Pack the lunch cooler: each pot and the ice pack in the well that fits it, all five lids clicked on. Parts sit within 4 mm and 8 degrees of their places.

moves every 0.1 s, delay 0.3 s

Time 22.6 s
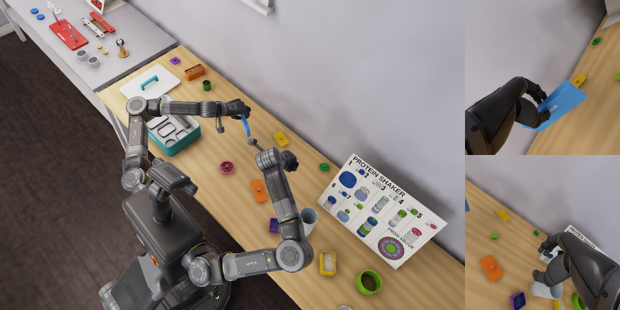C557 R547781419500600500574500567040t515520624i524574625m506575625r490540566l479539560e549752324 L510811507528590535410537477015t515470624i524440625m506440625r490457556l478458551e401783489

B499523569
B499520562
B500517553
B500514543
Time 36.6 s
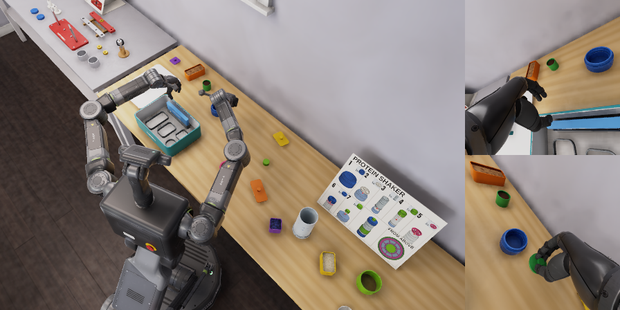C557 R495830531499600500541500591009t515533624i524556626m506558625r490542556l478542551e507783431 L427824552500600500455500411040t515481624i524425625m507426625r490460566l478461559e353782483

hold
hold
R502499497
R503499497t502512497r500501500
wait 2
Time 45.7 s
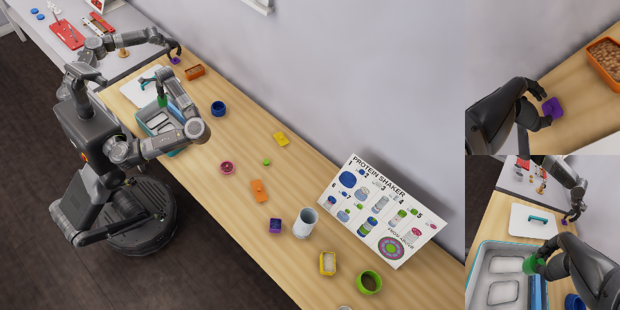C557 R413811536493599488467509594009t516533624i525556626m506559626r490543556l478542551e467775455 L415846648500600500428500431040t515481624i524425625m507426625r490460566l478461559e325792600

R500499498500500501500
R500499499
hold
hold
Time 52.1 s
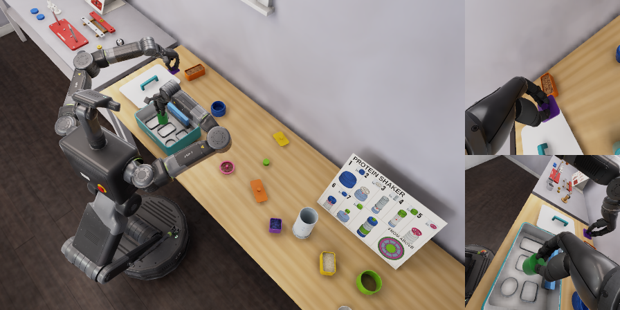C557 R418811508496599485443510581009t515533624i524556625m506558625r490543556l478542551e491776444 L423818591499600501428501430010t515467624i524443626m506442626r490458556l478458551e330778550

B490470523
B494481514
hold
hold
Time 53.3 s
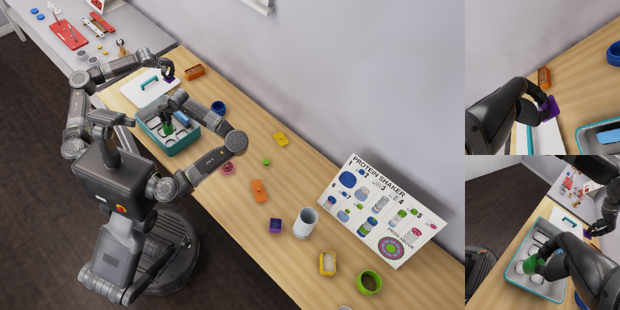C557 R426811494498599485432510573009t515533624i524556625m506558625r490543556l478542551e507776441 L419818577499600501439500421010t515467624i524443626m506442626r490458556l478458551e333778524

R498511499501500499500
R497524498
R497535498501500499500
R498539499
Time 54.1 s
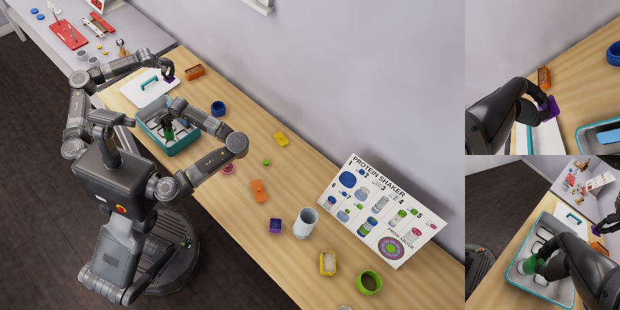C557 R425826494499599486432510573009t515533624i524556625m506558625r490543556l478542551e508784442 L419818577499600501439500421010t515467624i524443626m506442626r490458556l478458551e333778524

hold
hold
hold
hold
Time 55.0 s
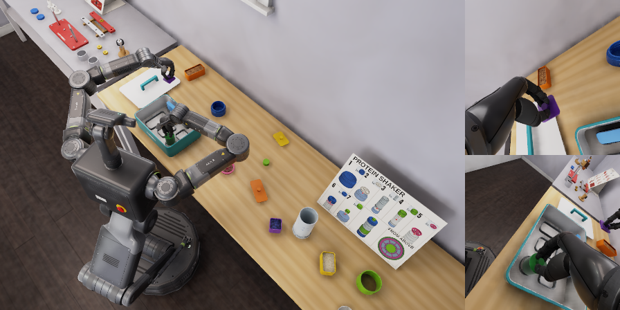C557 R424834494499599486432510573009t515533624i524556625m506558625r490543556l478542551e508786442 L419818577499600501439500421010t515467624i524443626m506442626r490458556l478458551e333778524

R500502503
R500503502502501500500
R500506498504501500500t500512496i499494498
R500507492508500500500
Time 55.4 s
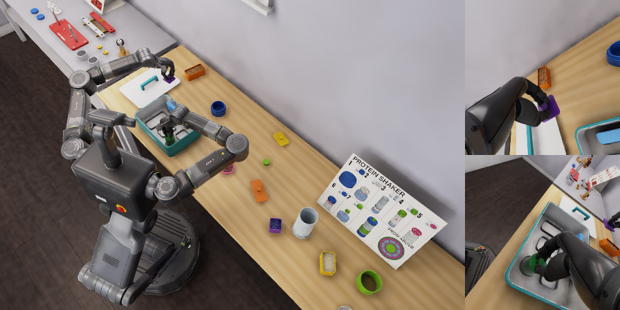C557 R424836495499599485432511573009t515533624i524556625m506558625r490543556l478542551e508787443 L419818577499600501439500421010t515467624i524443626m506442626r490458556l478458551e333778524

R500507489511500499500
R500504491508500500500
hold
R500500499500500500500
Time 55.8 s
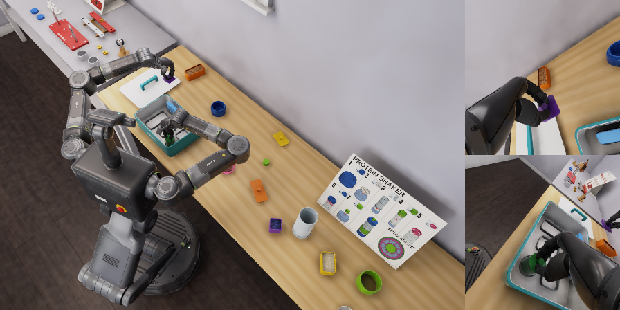C557 R424839494500600495433504574009t515533624i524556625m506558625r490543556l478542551e510789440 L419818577499600501439500421010t515467624i524443626m506442626r490458556l478458551e333778524

hold
hold
Rt500506498i499497499m500497499
R500498499t501500500i500501500m500499500
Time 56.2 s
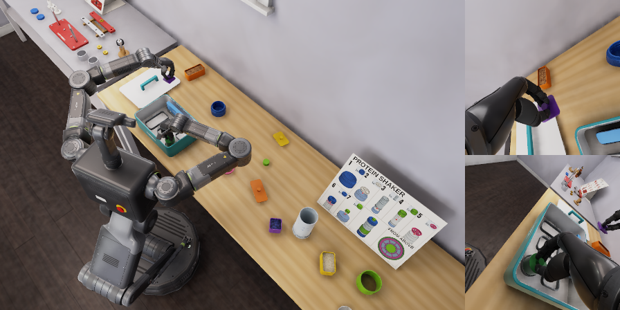C557 R424839493499600498433501574009t515533624i524556625m506558625r490543556l478542551e510790439 L419818577499600501439500421010t515467624i524443626m506442626r490458556l478458551e333778524

R500495499t500499500m500501500
R500491499t500499500i500502500m500502500
R500485499t500498500i500502500m500503500
R501480499t500498500i500503500m500503500
R510474500500504500500t500492500i500511500m500508500r500499502l500499503
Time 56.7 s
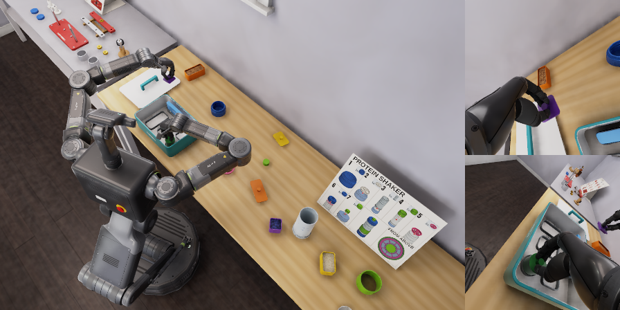C557 R424839493499600497433502574012t515531624i524557626m506559626r490543556l478542551e510789439 L419818577499600501439500421010t515467624i524443626m506442626r490458556l478458551e333778524

R521472500500510500500t500488500i500516500m500513500r500498506e507482482
R537476501501517500500t500491500r500499505l501498506
R550484502501522500500l500499504
R557493503500524500500r500500502l500500503
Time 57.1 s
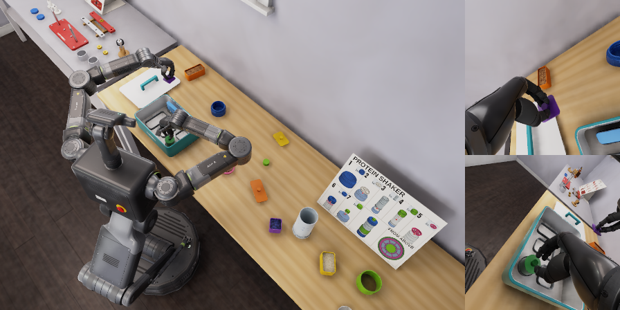C557 R426832493499600497434502575019t515528624i524561626m506563625r490543557l478541551e511786438 L419818577499600501439500421010t515467624i524443626m506442626r490458556l478458551e333778524

R559497503500525499500r500500502l500500502
R558500503500525499500r500500502
R557501503500526499500r500500502l501500502
R557502503500526499500r500500502
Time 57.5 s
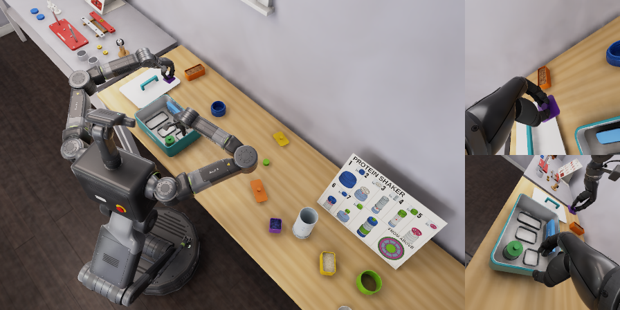C557 R444825494498600498458501591040t515519624i524574626m506574626r490541562l478540557e517783424 L419818577499600501439500421010t515467624i524443626m506442626r490458556l478458551e333778523

R557503503500525499500l501500501e505503476
R557503503500525499500r500499501e503500480
R557502503500525499500r500499501
R556501503500525499500
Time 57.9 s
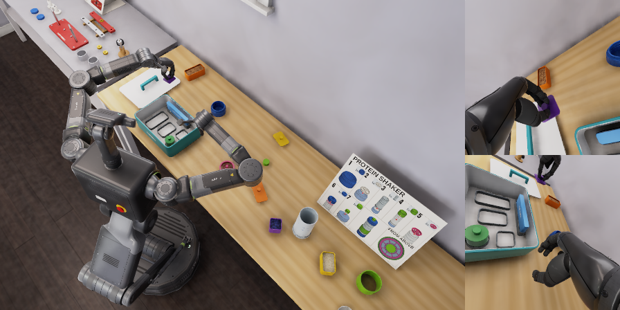C557 R468825496498600499493501600041t515519624i524575626m506574626r490541565l479540559e520785411 L419818577499600501439500421010t515467624i524443626m506442626r490458556l478458551e333778523

R556502503500525499500
R557502503500526499500
R558501503500526499500
R556501503501525499500
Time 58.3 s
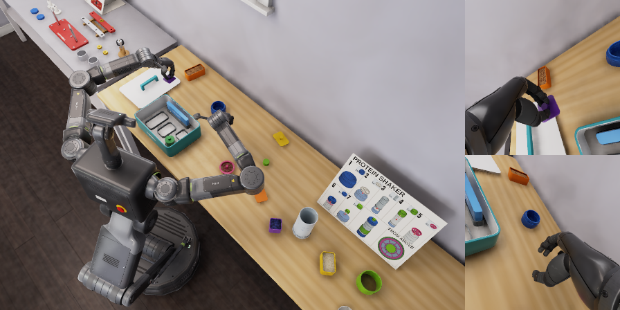C557 R492827497498600499528501596041t515519624i524575626m506574626r490540566l479540559e521786404 L419818577499600501439500421010t515467624i524443626m506442626r490458556l478458551e333778524

R556502503500525499500
R557502503500526499500
R556502504500525499500e498496516
R556503504500525498500
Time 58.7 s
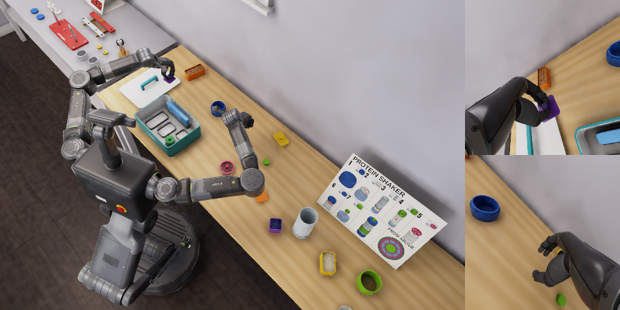C557 R519828499498600500564501577041t515519624i524575626m506574626r490540566l479540559e522788403 L419818577499600501439500421010t515467624i524443626m506442626r490458556l478458551e333778524

R555505504500525498500
R554512503500525499500
R551517504500523499500 Lt502489497i498507497m500506497r500499500
R540525503500518499500
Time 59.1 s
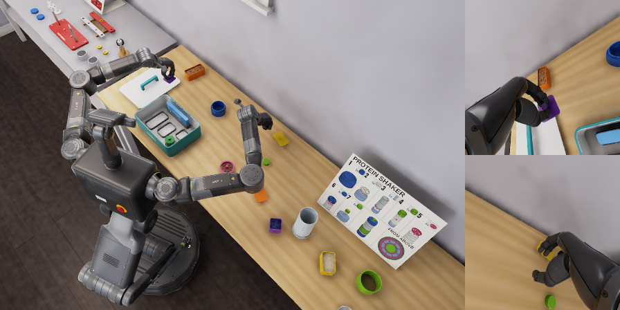C557 R540830501499600500585501552041t515519624i524575626m506574626r490540566l479540559e521787408 L419818577499600501439500421010t515467624i524443626m506442626r490458556l478458551e333778523

R528529503500513499500
R515525501500507499500
R505518501
R500509500501501499500
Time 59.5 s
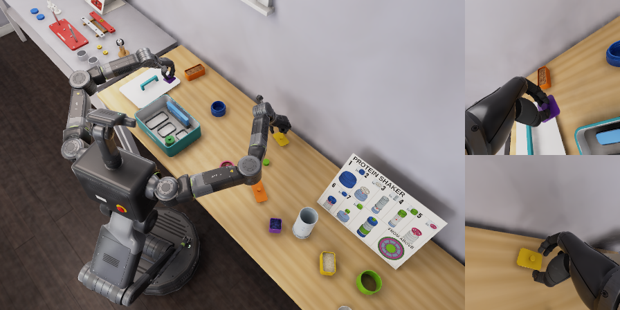C557 R563839502499600500598501521041t515519624i524575626m506574626r490540566l479540559e519790420 L419818577499600501439500421010t516468624i524443625m507442625r490457556l478458551e333778523

R498502500
R498498499500500499500
hold
hold
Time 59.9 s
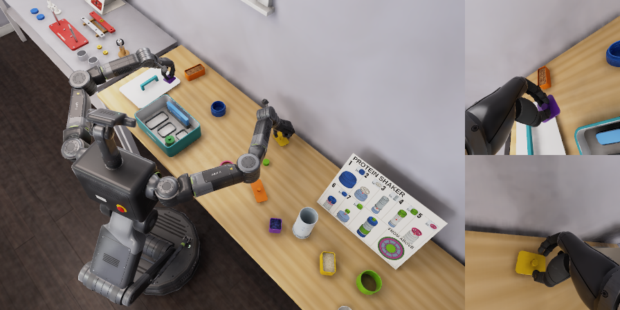C557 R566846502499600500599501516041t515519624i524575626m506574626r490540566l479540559e518793421 L419818577499600501439500421010t516468624i524443625m507442625r490457556l478458551e333778523

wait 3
R498498500
Lt500489497
R498498500
R498498500
hold
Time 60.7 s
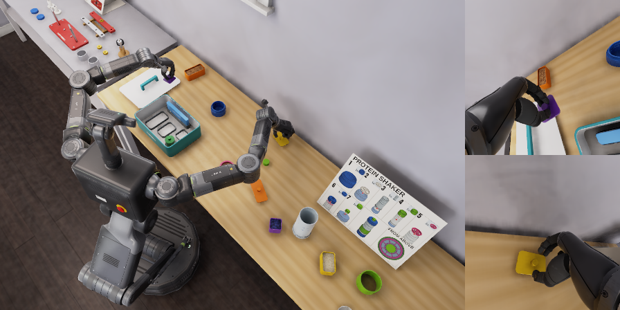C557 R566846502500600500599500516041t515519624i524575626m506574626r490540566l479540559e518793421 L419818577499600501439500421010t516468624i524443625m507442625r490457556l478458551e333778523

hold
R499504501t500505500i500494500m500495500
R499509502
R499512502t500505500i500494500m500495500
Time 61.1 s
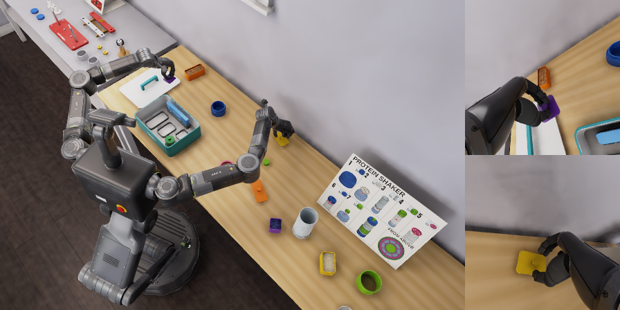C557 R565846502500600500599500516041t515519624i524575626m506574626r490540566l479540559e518792421 L419818577499600501439500421010t515468625i524444625m507442625r490457556l478458551e333778523

R499510501t500504500i500494500m500494500
R499506500t500504500i500494500
Rt500504500i500494500m501494500 Lt501488496i499506498
Rt500504500i500494500m501494500
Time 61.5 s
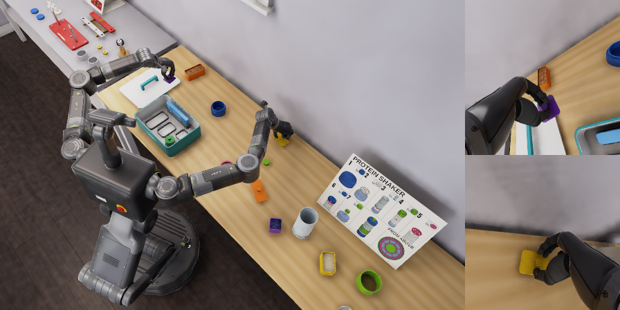C557 R565850503500600500599500516030t515524624i524568626m506569626r490540566l479540559e518794423 L419818577499600501439500421010t515468625i524444625m507442625r490457556l478458551e333778523

Rt500505500i500494500m500494500
Rt500505500i500494500m500494500
Rt500505500i500494500m500494500
Rt500500499i500494500m500499500
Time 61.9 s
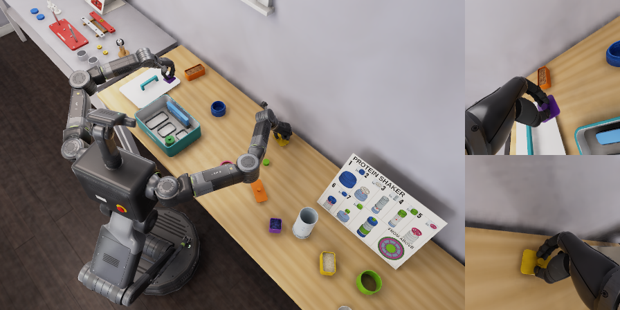C557 R565851503500600500599500516018t515528624i524561626m507562626r490540566l479540559e518795423 L419818577499600501439500421010t515468624i524443625m507442625r490457556l478458551e333778523

Rt500503499i499497499m500497498
Rt500508498m499496498r500500499
Rt501513497i499497498m499494497r500500497l500500497
Rt501511497m500496498
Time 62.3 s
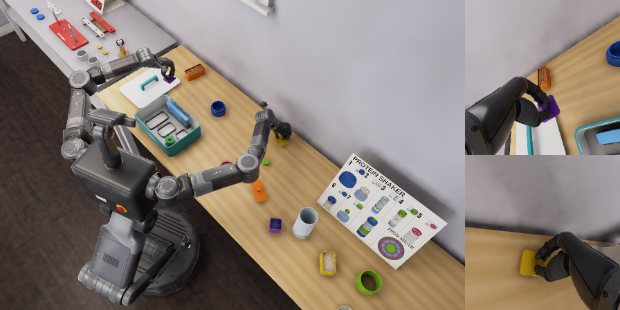C557 R566851503500600500599500516012t515530625i525555626m507559626r490540566l479540559e518795423 L419818577499600501439500421010t515468624i524443625m507442625r490457556l478458551e333778523

R498496499t501509498m500495498r500500497
R498492499r500500497l501501498
R498484500t500508498l501501498
R498475500r500500497l501501498
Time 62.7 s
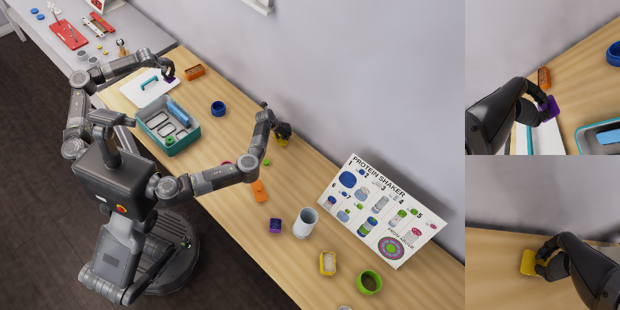C557 R565851503500600500599500516010t515532624i524555625m506558626r490540563l479540557e518795423 L419818577499600501439500421010t515468624i524443625m507442625r490457556l478458551e333778523

R496461502500499500500r500501497l500500498
R492447505500498500500
R485436510500497500500r500501498l500500498
R480432514500496499500
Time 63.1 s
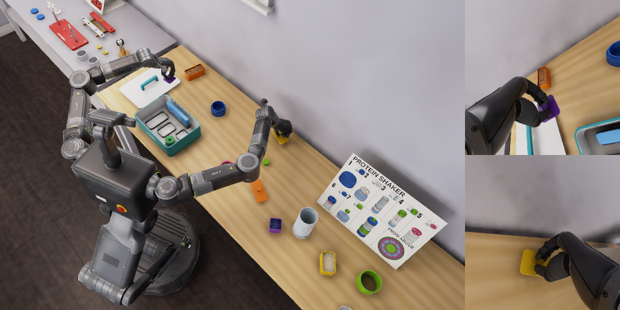C557 R565844503500600500599500516010t515532624i524555625m506558626r490540560l479541554e518793422 L419818577499600501439500421010t515468624i524443625m507442625r490457556l478458551e333778523

R475433517499495499500
R471436520499494499500r500501499l500501499
R470443521500494499500
R473452520500494499500
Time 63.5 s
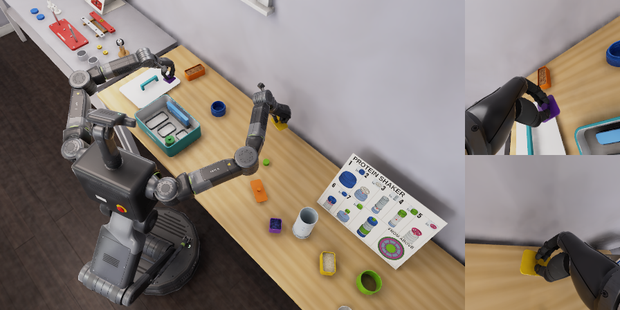C557 R559819508501600500598499521010t515532624i524555625m506558626r490541558l479541552e516783425 L419818577499600501439500421010t515468624i524443625m507442625r490457556l478458551e333778523

R479465515499495499500
R485477510
R491487505500498500500
hold
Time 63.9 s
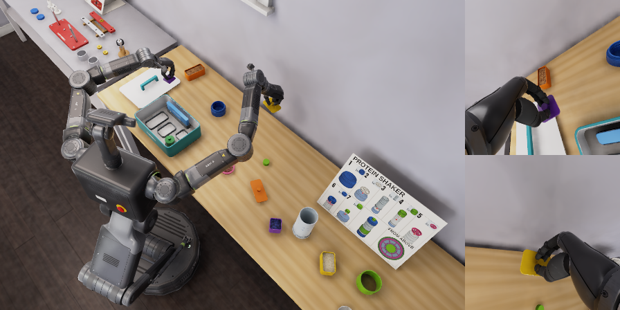C557 R547796517502600499595498530010t515532624i524555625m506558626r490542557l478542552e509771435 L419818577499600501439500421010t515468624i524443625m507442625r490457556l478458551e333778523

hold
hold
hold
hold
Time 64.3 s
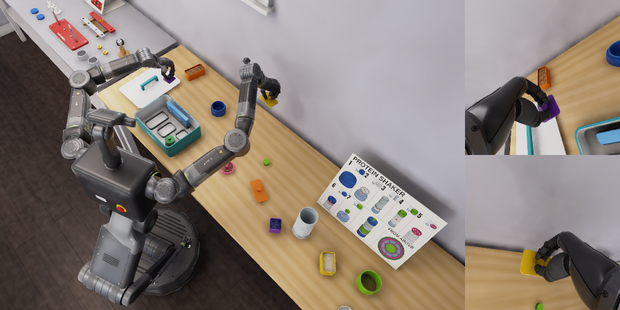C557 R545793519502600499595498531010t515532624i524555625m506558626r490542557l478542552e507770437 L419818577499600501439500421010t515468624i524443625m507442625r490457556l478458551e333778523

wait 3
R499499498
hold
R499499499
hold
hold
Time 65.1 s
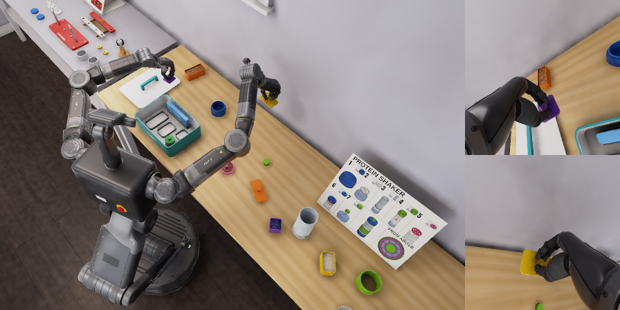C557 R546793518502600499595498531010t515532624i524555625m506558626r490542557l478542552e507770436 L419818577499600501439500421010t515468624i524443625m507442625r490457556l478458551e333778523

B499495494
B497487484
B494477471
B492468460
B489459449
